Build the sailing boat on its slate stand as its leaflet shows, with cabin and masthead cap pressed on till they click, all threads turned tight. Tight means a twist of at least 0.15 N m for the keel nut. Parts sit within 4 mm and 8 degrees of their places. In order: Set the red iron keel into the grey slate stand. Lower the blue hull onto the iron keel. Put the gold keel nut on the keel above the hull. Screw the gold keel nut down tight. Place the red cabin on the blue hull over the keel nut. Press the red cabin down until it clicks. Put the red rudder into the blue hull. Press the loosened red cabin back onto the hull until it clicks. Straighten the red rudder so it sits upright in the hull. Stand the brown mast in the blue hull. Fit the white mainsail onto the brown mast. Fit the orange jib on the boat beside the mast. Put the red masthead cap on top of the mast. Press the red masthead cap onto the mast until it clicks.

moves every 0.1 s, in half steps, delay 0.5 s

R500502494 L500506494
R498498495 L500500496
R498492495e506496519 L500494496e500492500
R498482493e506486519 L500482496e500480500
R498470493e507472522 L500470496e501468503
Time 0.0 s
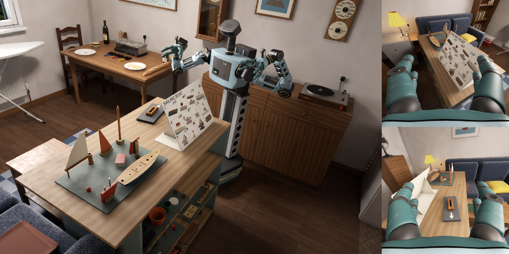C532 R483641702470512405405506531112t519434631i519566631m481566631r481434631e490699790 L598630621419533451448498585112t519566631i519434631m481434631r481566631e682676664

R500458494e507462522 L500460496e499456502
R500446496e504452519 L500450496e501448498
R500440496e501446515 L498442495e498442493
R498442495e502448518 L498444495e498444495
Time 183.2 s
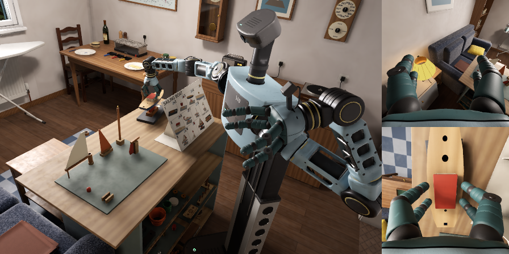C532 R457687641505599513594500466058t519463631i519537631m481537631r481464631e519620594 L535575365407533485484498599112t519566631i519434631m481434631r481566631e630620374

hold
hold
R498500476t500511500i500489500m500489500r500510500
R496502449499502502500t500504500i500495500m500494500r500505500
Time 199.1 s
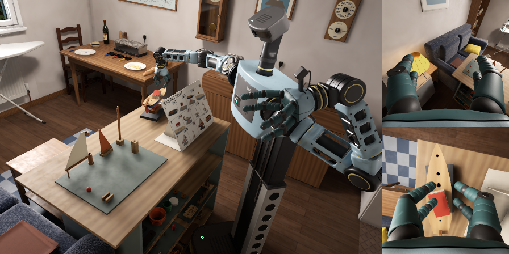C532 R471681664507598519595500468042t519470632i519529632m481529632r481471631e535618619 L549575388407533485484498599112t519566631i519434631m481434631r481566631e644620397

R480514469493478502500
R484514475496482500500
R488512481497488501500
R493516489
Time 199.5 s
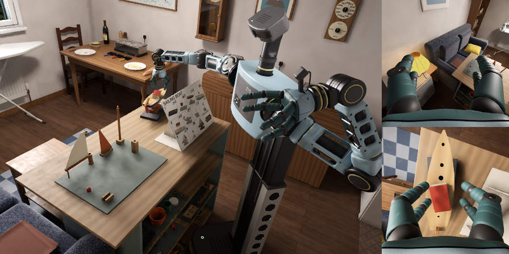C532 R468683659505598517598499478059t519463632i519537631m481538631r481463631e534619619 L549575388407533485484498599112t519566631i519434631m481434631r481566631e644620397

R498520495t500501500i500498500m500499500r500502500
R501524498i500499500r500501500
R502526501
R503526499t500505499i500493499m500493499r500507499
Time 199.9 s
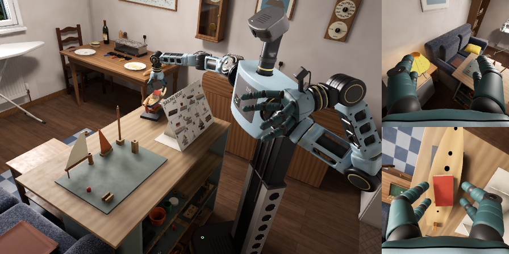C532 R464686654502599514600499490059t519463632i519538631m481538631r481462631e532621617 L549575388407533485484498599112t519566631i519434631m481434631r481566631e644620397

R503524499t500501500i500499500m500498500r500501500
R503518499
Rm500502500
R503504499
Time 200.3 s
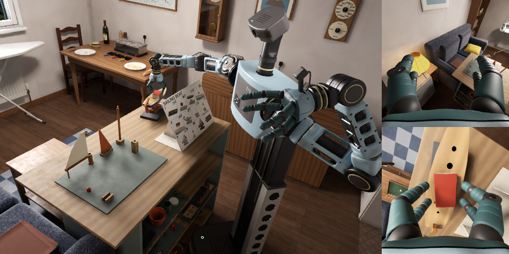C532 R463690654502599514600499491058t519463632i519537631m481538631r481463631e531623616 L549575388407533485484498599112t519566631i519434631m481434631r481566631e644620397

hold
Rt500506500i500494500m500494500r500506500
Rt500512500i500488500m500488500r500512500
Rm500488500
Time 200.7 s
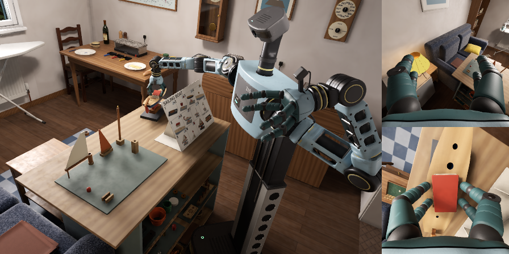C532 R463693654502599514600499491054t519465631i519535631m481535631r481465631e531624615 L549575388407533485484498599112t519566631i519434631m481434631r481566631e644620397

Rt500504499i500494499m500494499r500506499
Rt500507497i500488497m500489497r500511497
Rt500512496i500480494m500481494r500519494
Rt500513496i500480494r500519494
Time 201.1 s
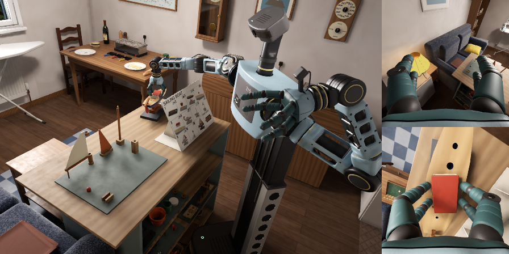C532 R463694654502599514600499491045t519470632i519531631m481531631r481469631e531624615 L549575388407533485484498599112t519566631i519434631m481434631r481566631e644620397

R502494501
R502488501
R503482499t500511497
R503480499
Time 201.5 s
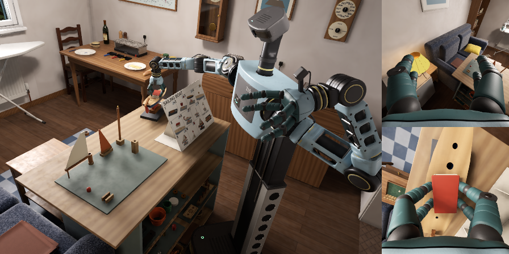C532 R463694654502599514600499491039t519473631i519528631m481528631r481473631e531624615 L549575388407533485484498599112t519566631i519434631m481434631r481566631e644620397

R503480499
R503484499
hold
R501494498
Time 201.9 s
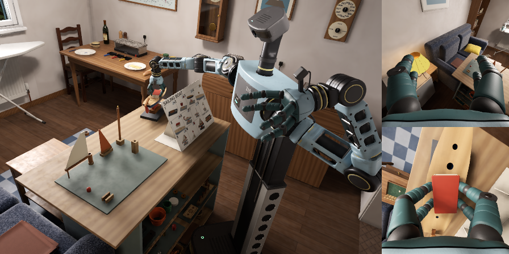C532 R463692654502599514600499491039t519473630i519528631m481528631r481473631e531624616 L549575388407533485484498599112t519566631i519434631m481434631r481566631e644620397

hold
hold
hold
R500498496500508500500
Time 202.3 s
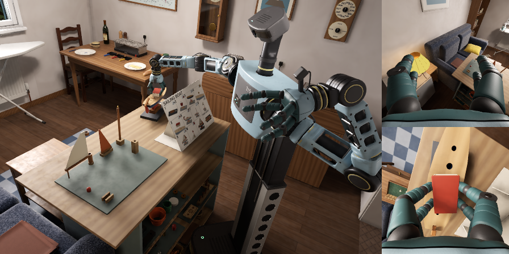C532 R463690654502599514600499491039t519473630i519528631m481528631r481473631e532623616 L549575388407533485484498599112t519566631i519434631m481434631r481566631e644620397

R497500490500518500500
R493500485500528500500
R491502484500532500500
R491506484500530500500
R494508487500524500500
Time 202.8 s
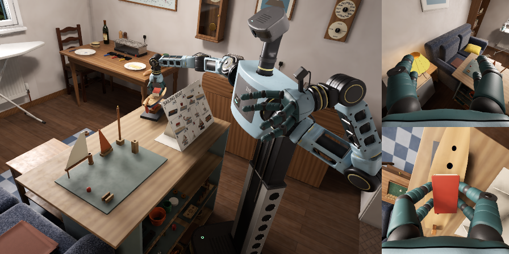C532 R463690654502599514600499491039t519473630i519528631m481528631r481473631e531623616 L549575388407533485484498599112t519566631i519434631m481434631r481566631e644620397

R497506492500516500500
R500504496
hold
hold
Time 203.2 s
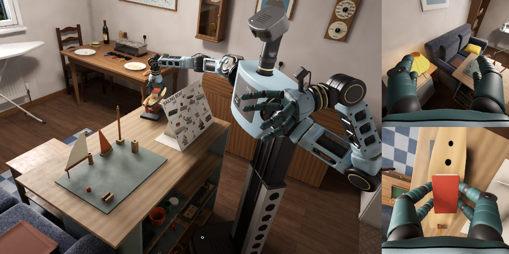C532 R462690652504599513597499477039t519473630i519528631m481528631r481473631e529624614 L549575388407533485484498599112t519566631i519434631m481434631r481566631e644620397

hold
hold
R502502501t500506499i500490498m500490498r500509498
R502508501500502500500t500501500i500501500m500501500r500501500
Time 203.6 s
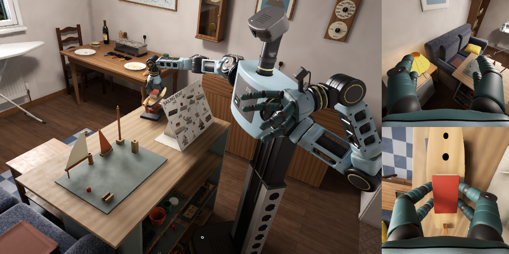C532 R461691650505599513595499468039t519473630i519528631m481528631r481473631e527625613 L549575388407533485484498599112t519566631i519434631m481434631r481566631e644620397

R502512501t500499500r500499500
R502514501
Rt500497500i500502500m500502500r500497500
Rt500495500i500504500m500504500r500495500
R503500499t500494500i500505500m500505500r500494500
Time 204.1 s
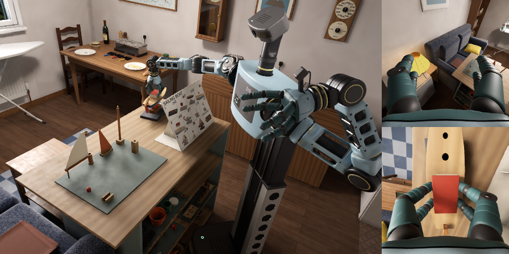C532 R461692651505599513595499468040t519473631i519529631m481529631r481472631e527625613 L549575388407533485484498599112t519566631i519434631m481434631r481566631e644620397

Rt500496500i500503500r500496500
Rm500502500
R503498499499500502500
R504492501497500503500
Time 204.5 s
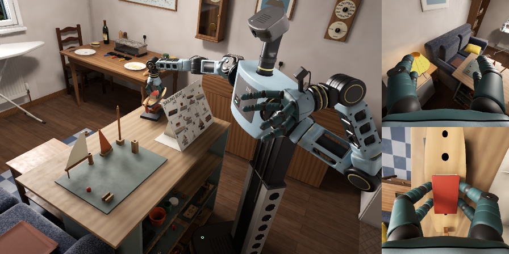C532 R461694651505599513594499467046t519469631i519531631m481531631r481469631e526626612 L549575388407533485484498599112t519566631i519434631m481434631r481566631e644620397

R506486502495500507500
R506478502492500510500
R506474502489500513500t500505500i500495500m500495500r500505500
R506474502486500514500
R504476501487500512500t500510500i500490500m500490500r500510500
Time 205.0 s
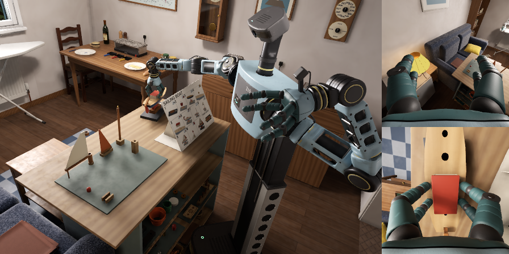C532 R461694651505599513594499467052t519466631i519534631m481534631r481466631e527626612 L549575388407533485484498599112t519566631i519434631m481434631r481566631e644620397

R503482499489500511500t500504500i500493499m500493499r500507499
Rt500511497i500482495m500481495r500519495
Rt500512497i500481495m500481495r500519495
R500498500t500512497i500483495m500483495r500517495
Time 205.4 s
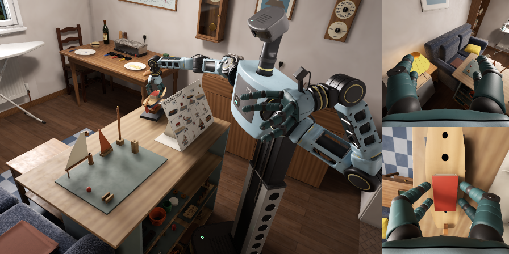C532 R461691651500600508594503467048t519468631i519532631m481532631r481468631e531623616 L549575388407533485484498599112t519566631i519434631m481434631r481566631e644620397

Rt500496502i500508503m500508503r500492503
Rt500498503i500504504m500504504r500496504
R503498499t500499503i500503504m500503504r500497504
Ri500499502m500499502r500501502
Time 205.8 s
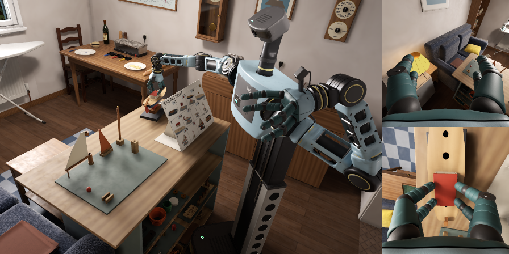C532 R461688651494600503594506467024t519478629i519519629m481519629r481481629e533622617 L549575388407533485484498599112t519566631i519434631m481434631r481566631e644620397

Rt500504501i500497501m500497501r500503501
Rt500505500i500495500m500495500r500505500
Rt500506500i500495500m500495500r500505500
Rt500506500i500495500m500495500r500506500
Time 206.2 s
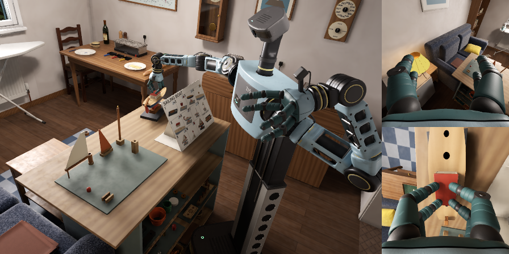C532 R461688651494600502594506467019t519481631i519516630m481516630r481484630e533622617 L549575388407533485484498599112t519566631i519434631m481434631r481566631e644620397

Rt500506500i500495500m500495500r500505500
Rt500506500i500495500m500495500r500505500
Rt499504498i500496498m500496498r500505498
Rt499513493i500481490m500481490r500519490
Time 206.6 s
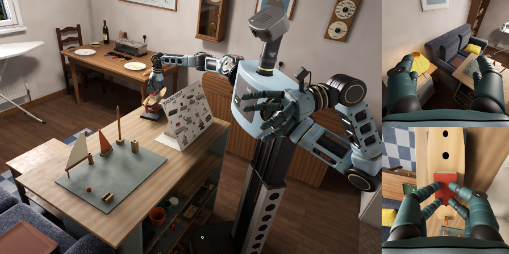C532 R461688651494600502594506467010t519486631i519512631m481512631r481488631e533622617 L549575388407533485484498599112t519566631i519434631m481434631r481566631e644620397

R500506500t500516491i500476486m500476486r500524486
R500510500t500509496i500486493m500486493r500514493
R501516498t500502499i500496498m500496498r500504498
R503522499m500497498
